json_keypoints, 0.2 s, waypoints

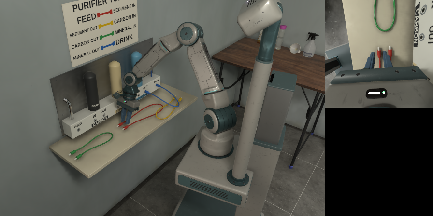R 527 25 53, 7 30 -95, 97 -23 0, 23. Base. Camera -137 1039 928, 34 -76 -55, -91 -42 1
{"arm": {"points": [518.3, -10.6, 166.9, 505.9, 29.8, 52.5, 547.8, 19.9, 52.6]}, "base": [0.0, 0.0, 0.000]}

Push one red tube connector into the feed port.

{"arm": {"points": [517.8, -12.8, 159.5, 505.8, 28.2, 45.3, 547.7, 18.7, 45.5]}, "base": [0.1, 0.0, 0.000]}
